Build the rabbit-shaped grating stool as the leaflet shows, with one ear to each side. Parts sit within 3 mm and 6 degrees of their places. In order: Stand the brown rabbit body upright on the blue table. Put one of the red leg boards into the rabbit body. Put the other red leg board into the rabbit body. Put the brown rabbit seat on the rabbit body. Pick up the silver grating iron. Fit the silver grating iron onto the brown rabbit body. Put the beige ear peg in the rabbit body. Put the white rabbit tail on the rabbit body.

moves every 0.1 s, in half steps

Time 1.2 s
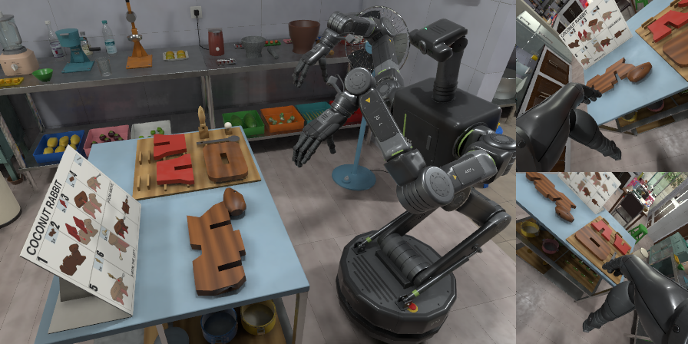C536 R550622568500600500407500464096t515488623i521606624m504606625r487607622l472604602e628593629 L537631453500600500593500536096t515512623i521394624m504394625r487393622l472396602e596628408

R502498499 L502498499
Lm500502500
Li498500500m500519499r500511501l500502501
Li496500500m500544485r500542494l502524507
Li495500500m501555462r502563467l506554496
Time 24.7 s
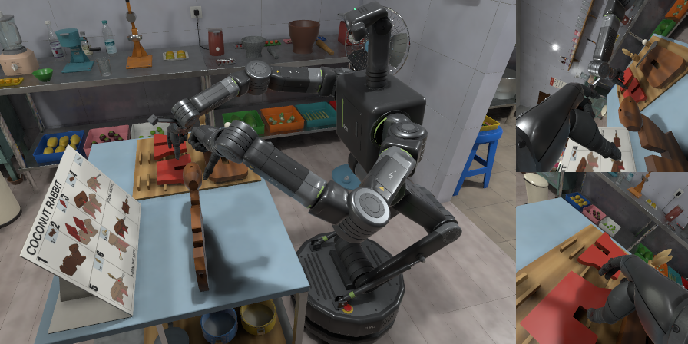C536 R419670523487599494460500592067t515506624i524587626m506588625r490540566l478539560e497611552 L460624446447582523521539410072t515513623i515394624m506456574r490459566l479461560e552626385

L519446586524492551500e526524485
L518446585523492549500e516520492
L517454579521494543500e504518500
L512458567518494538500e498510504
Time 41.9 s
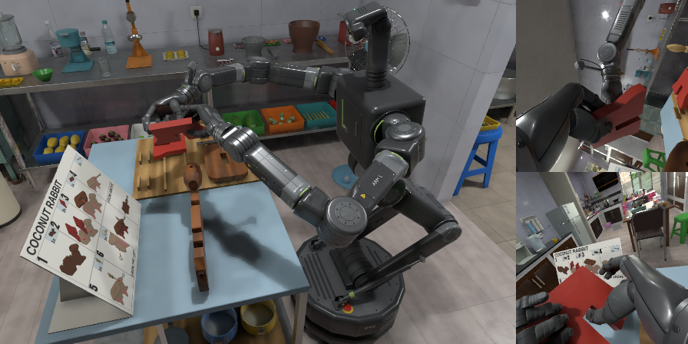C536 R427622478506550414402489486071t515503624i523589625m506588625r490540560l478540554e499615582 L448618474415542532502563423011t518469624i523442626m504443625r487444622l472413610e544637393

Rt500502500r500499503l501498503
Rr500500502l501499503 Lt498466484i497522490
R502490515t500502500r500500502
R500476542r500500502
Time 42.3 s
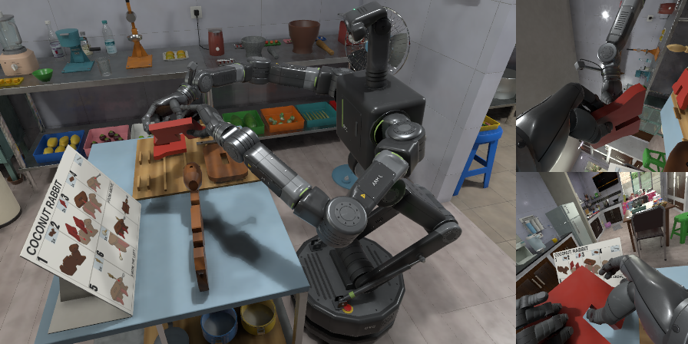C536 R427622479507550414402489486068t515505624i523588626m506588625r490540564l479539558e499615583 L448618474415542532502563423011t518469624i521442626m504443625r487444622l472413610e544637393

R494468576503508498500l500500501 L508494493494498501500
R488474601508520493500t500501500r500500501 L514492480485496502500t497466484i499523489e513474483
R483492611513532487500 L521490464473494502500
R478514607517544482500e526454547 L526490454465494504500
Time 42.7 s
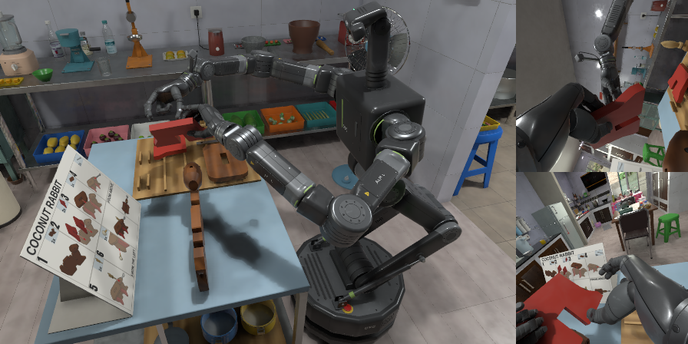C536 R424619496499554416400494497068t515506624i523588626m506588625r490540566l479539559e503611593 L449618470414544527503556417011t517469624i520442626m504443625r487444622l472413610e547633390

R475530599521550480500e521458532 L529492447463494504500
R474538593523552479500e515464517 L530494445461494505500
R473540591523554479500e511470507 L527496444460492503500t497467485i500524489r501505498
R473540591523554479500 L527498444460492503500
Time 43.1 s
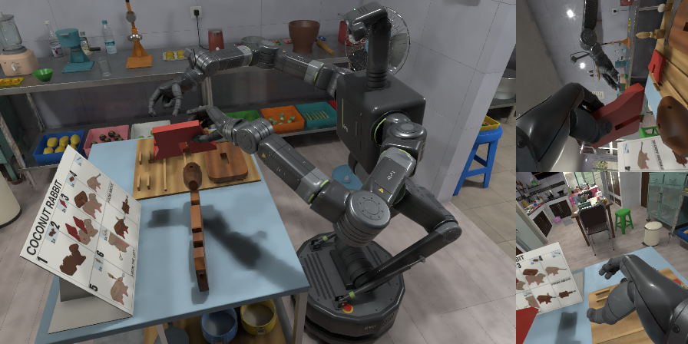C536 R418626515480566428405505531067t515506624i523588626m506588625r490540566l479539559e507604598 L454617459412547511506533406011t517469624i520442626m504443625r487444622l472413610e553627385

R473536591522554482500 L527496444460492503500
R473540591524554481500 L530502445460494503500
R472540589523554479500 L528506446460494503500t496467485
R471538587523554479500e485486460 L526516447461494505500
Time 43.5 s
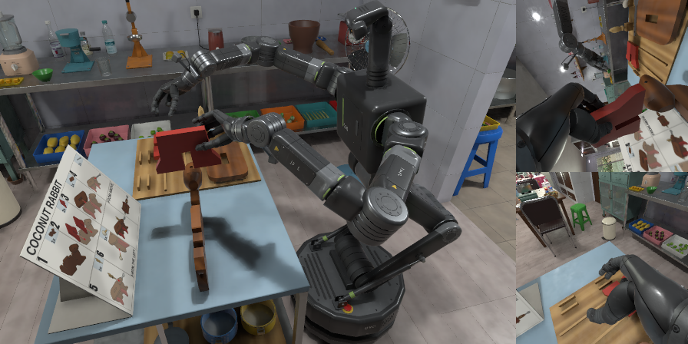C536 R413633531468577445420510560067t515506624i523588626m506588625r490540566l479539559e506601596 L458618449411546497509511401011t517469624i521442626m504443625r488444622l472413610e559622381

R469542589523554479500 L523538453465494504500
R469548589523552479500 L519562465473496502500
R470562586521550480500 L513576478484496500500
R473578579519546481500 L507576491
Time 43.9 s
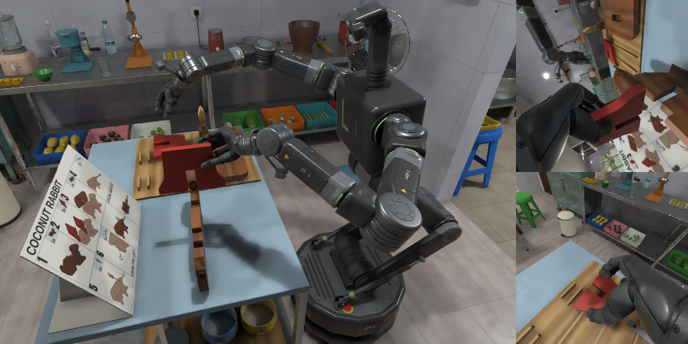C536 R406644551464589471451508587067t515506624i523588626m506588625r490540566l479539559e503602587 L462628440410541484513489401011t516469624i521442626m504442625r488444622l472413610e565624378

R476592573517540485500 L503558501t495467484e511516496
R481602565515534486500
R485598556513528490500 L504504502
R490586546509524492500 L504496502
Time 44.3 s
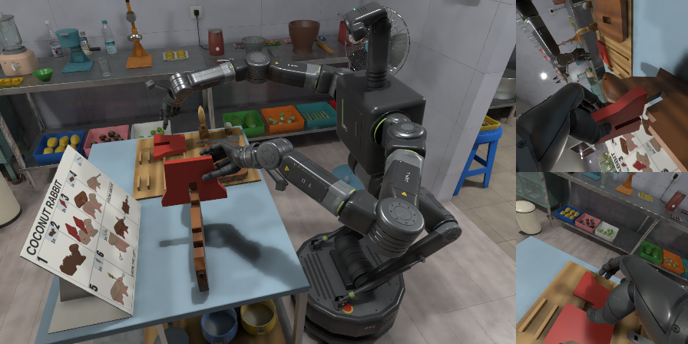C536 R402663565469594489473503596067t515506624i523588626m506588625r490540566l479539559e498612576 L462636440411541483514489402012t514470624i521443626m504443625r487443622l472412610e567626377

R494560532507516496500 Li499521490m500508496r501507497
R498530515
hold
Lt500466485i500521490
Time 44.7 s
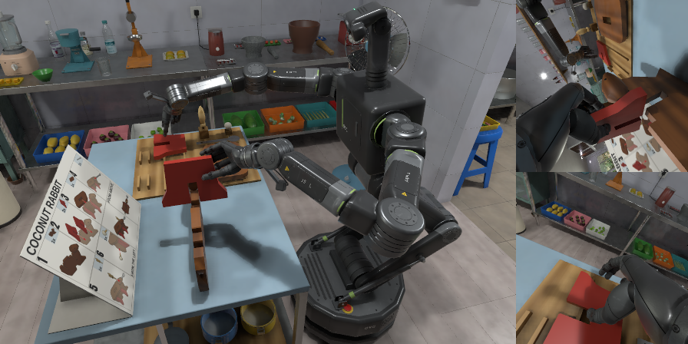C536 R400671569470595493480500598067t515506624i523588626m506588625r490540566l479539559e497619570 L462636440411542483514489402012t513470624i519443625m504442625r488442622l472412610e567626377

hold
L501498502501500502500
L502502503508498505500i497519491
L502508503515496510500
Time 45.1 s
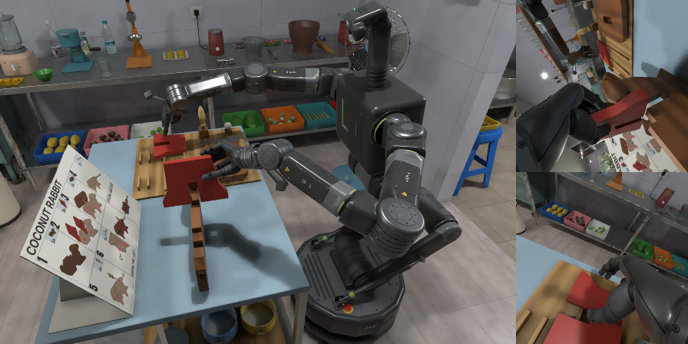C536 R400671569470595494480500598067t515506624i523588626m506588625r490540566l479539559e497619570 L462637440410541483514491401012t513470624i524445625m504442625r488442622l472412610e567627377

L502512503516496511500
L503516501513496511500
L503518501509498507500t502465485i496518492
L504522502
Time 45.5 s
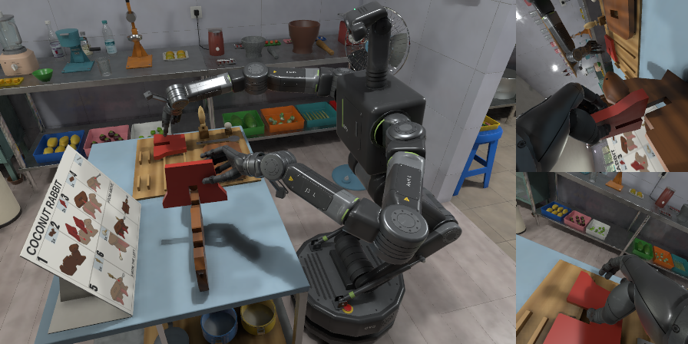C536 R400671569470595494480500598067t515506624i523588626m506588625r490540566l479539559e497619570 L462640440408537485517501401012t513470624i525445625m504442625r488442622l472412610e570631376

L501530502
L501540502
L501548502
L504546502t504464485i492518492m501508497r501509496
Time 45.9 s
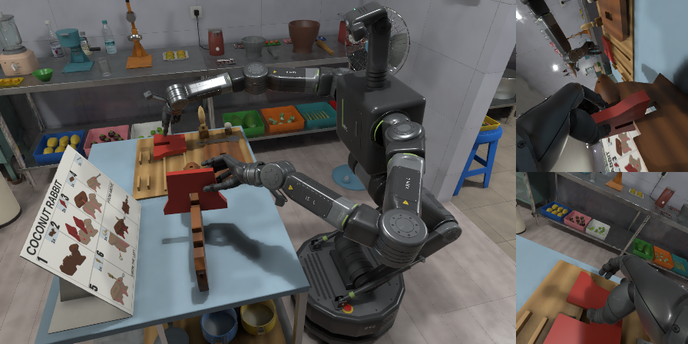C536 R400671569470595494480500598067t515506624i523588626m506588625r490540566l479539559e497619570 L462647440408537485517501401012t512471624i527446625m504443625r488442622l472412610e571634376

L504532502
hold
hold
Lt506463484i491518491m500506497r500508496
